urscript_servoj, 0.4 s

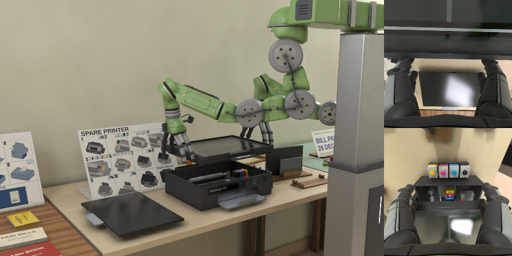R joints -30 -25 76 66 125 150 -29, 404 24 199, 0 13 -99, -100 -1 0, 126, tips 19 -74 147, 18 74 147, -18 74 146, -18 -74 146. L joints 40 -18 84 45 71 -154 28, 400 432 195, 0 -13 -99, -100 0 0, 126, tips 19 74 147, 18 -74 146, -18 -74 147, -18 74 147. Torso joints 764. Base. Camera -899 1255 567, 81 -56 -17, -56 -83 0
servoj([-0.5283, -0.4290, 1.3310, 1.1474, 2.1895, 2.6128, -0.5001]) # right
rq_move(0) # right
set_thumb([0.019, -0.074, 0.147]) # right
set_index([0.018, 0.074, 0.147]) # right
set_middle([-0.018, 0.074, 0.146]) # right
set_ring([-0.018, -0.074, 0.146]) # right
servoj([0.6988, -0.3184, 1.4594, 0.7872, 1.2468, -2.6845, 0.4835]) # left
rq_move(0) # left
set_thumb([0.019, 0.074, 0.147]) # left
set_index([0.018, -0.074, 0.146]) # left
set_middle([-0.018, -0.074, 0.147]) # left
set_ring([-0.018, 0.074, 0.147]) # left
set_torso([0.764])
set_base([0.000, 0.000, 0.0000])

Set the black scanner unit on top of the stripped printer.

servoj([-0.5534, -0.3908, 1.1798, 1.2342, 2.2886, 2.5112, -0.3696]) # right
set_middle([-0.018, 0.070, 0.147]) # right
set_ring([-0.018, -0.076, 0.146]) # right
servoj([0.6816, -0.3365, 1.3986, 0.8072, 1.1496, -2.5545, 0.3759]) # left
set_thumb([0.028, 0.075, 0.145]) # left
set_index([0.018, -0.073, 0.147]) # left
set_middle([-0.018, -0.073, 0.146]) # left
set_ring([-0.018, 0.073, 0.146]) # left
set_base([0.000, 0.000, 0.0001])
